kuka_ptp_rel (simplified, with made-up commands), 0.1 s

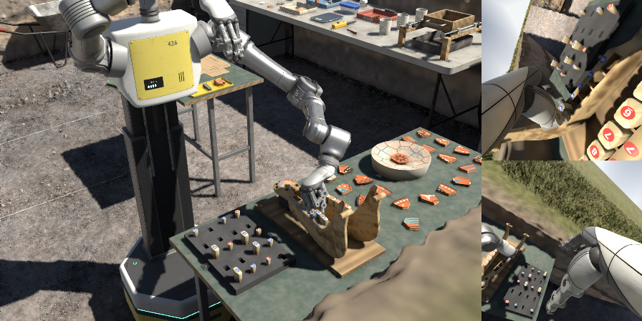R joints 117 38 -62 89 -96 101 -105, 529 56 604, 0 0 -100, 100 0 0, 104, tips 9 -10 133, 25 112 135, 7 113 135, -11 113 131. L joints 39 43 -36 85 81 -57 -72, 727 235 99, 42 -3 -91, 2 100 -3, 2, tips 16 -37 134, 18 -64 135, 7 -49 68, -12 -47 60. Torso joints 811. Base. Camera 1727 -537 1055, -76 39 -52, 48 88 -5

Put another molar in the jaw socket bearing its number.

L: GRIP(0.0)
L: SET_thumb({thumb_x 0.0, thumb_y 2.8, thumb_z 0.9})
L: SET_index({index_x -1.1, index_y -4.1, index_z 1.8})
